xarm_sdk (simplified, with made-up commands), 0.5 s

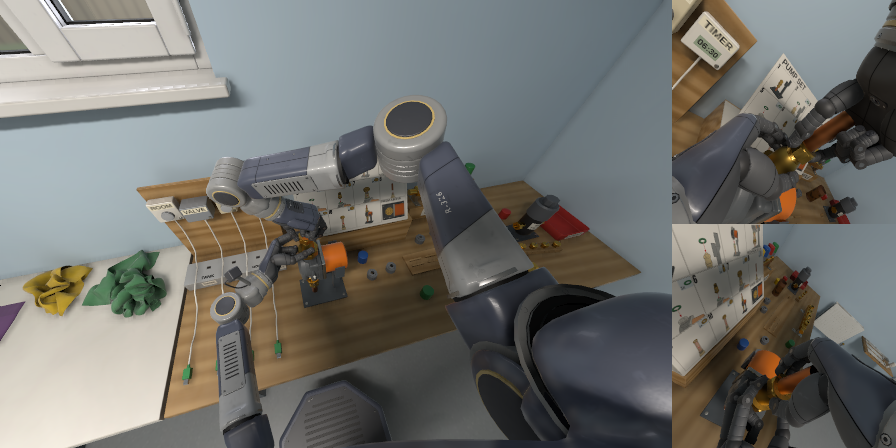R 478 -33 332, 0 -1 -100, 2 -100 1, 29, tips 14 23 124, 24 68 125, 6 68 125, -10 43 56, -22 42 51. L 475 -34 295, 8 -100 0, -100 -8 -1, 29, tips 15 -27 124, 24 -70 125, 7 -71 125, -10 -43 56, -22 -42 51. Base. Head -14 49. Camera 110 -20 788, 64 -16 -75, -25 -97 0
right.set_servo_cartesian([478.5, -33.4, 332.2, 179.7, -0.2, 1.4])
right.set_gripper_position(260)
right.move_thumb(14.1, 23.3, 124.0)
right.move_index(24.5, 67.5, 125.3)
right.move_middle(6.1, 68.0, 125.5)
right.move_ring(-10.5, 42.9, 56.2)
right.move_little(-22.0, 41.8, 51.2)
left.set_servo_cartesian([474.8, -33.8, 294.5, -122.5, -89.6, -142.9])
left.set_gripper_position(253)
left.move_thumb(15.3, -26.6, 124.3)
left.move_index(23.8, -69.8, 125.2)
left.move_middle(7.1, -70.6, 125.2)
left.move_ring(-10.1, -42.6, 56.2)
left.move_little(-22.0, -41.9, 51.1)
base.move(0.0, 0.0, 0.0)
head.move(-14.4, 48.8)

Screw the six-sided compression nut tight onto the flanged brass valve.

right.set_servo_cartesian([478.9, -32.4, 341.0, 179.6, 0.0, 6.9])
right.set_gripper_position(338)
right.move_thumb(13.2, 18.2, 124.3)
right.move_index(24.6, 72.7, 125.4)
right.move_middle(6.2, 72.7, 125.7)
right.move_ring(-10.7, 43.2, 56.1)
right.move_little(-21.3, 41.0, 51.9)
left.set_servo_cartesian([475.8, -32.2, 294.3, -145.2, -89.8, -119.7])
left.set_gripper_position(122)
left.move_thumb(19.8, -56.6, 113.2)
left.move_index(21.5, -54.8, 121.1)
left.move_middle(5.7, -55.5, 119.7)
left.move_ring(-10.4, -42.0, 55.7)
left.move_little(-21.6, -41.9, 51.1)
